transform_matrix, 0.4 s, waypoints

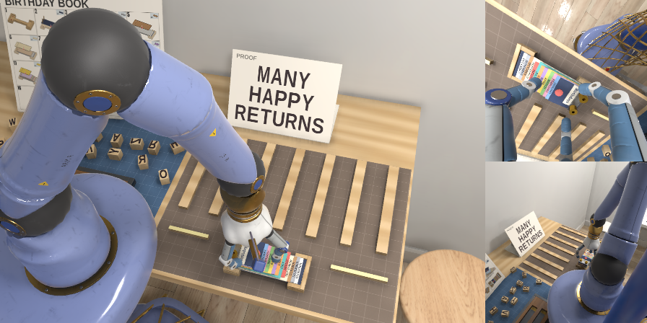R 276 -216 70, 0 1 -100, -34 94 1, 75, tips 0 -51 146, 27 15 146, -48 28 147. Base. Camera -47 -514 896, 46 42 -78, 60 -80 -7
matrix: -0.941 -0.339 0.000 0.276 -0.339 0.941 0.008 -0.216 -0.003 0.007 -1.000 0.070; gripper: 0.075; thumb: 0.000 -0.051 0.146; index: 0.027 0.015 0.146; middle: -0.048 0.028 0.147
base: 0.000 0.000 0.000

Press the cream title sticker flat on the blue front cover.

matrix: -0.941 -0.338 0.000 0.276 -0.338 0.941 0.007 -0.216 -0.003 0.006 -1.000 0.054
